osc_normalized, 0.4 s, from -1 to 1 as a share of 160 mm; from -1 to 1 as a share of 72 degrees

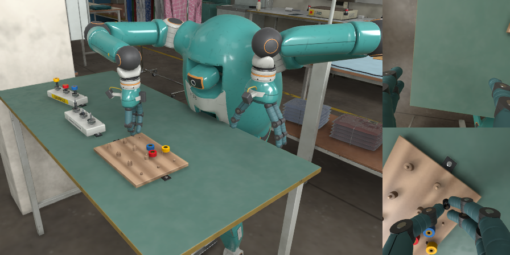R 468 -18 57, -2 -1 -100, -86 -52 3, 4, tips 0 -11 146, 12 11 147, -12 8 147. L 352 361 139, 0 0 -100, 0 -100 0, 126, tips 0 75 145, 12 -74 147, -12 -74 147. Camera 1068 763 531, -67 -60 -43, -67 74 2

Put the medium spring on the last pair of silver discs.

[0.108, -0.506, 0.150, 0.001, 0.004, -0.218, 0.99, 0.000, 0.000, 0.000, 0.000, 0.000, 0.000, 0.000, 0.000, 0.000, 0.000, 0.000, 0.000, 0.000, 0.000, 0.000, -1.00, 0.000, 0.000, 0.000, 0.000, 0.000, 0.000, 0.000, 0.000, 0.000]
